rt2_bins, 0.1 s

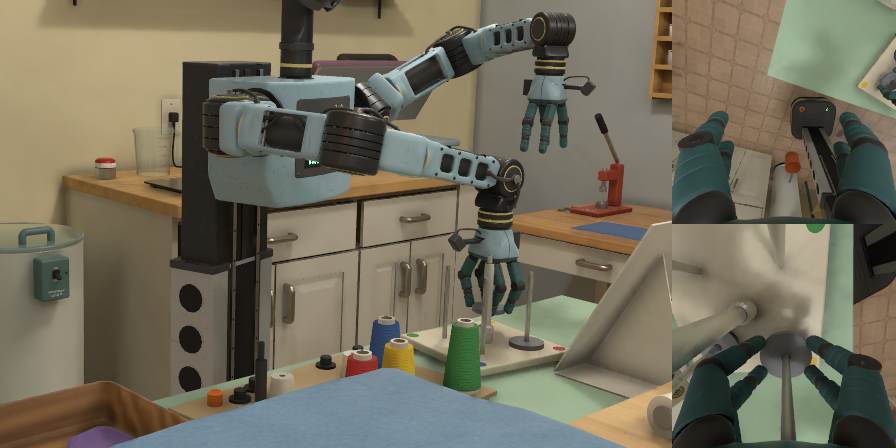R 479 -33 68, 0 0 -100, -87 50 0, 41, tips 19 -26 131, 19 31 131, -19 31 131, -19 -27 131. L 449 300 315, 0 0 -100, 0 -100 0, 112, tips 19 66 131, 19 -66 131, -19 -66 131, -19 66 131. Base. Camera 1075 -1655 524, -48 86 -19, 87 49 3

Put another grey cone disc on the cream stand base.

0 128 128 128 128 128 128 196 128 128 128 128 128 128 128 128 128 128 128 128 128 128 128 128 128 128 0 128 128 128 128 128 128 128 128 128 128 128 128 128 128 128
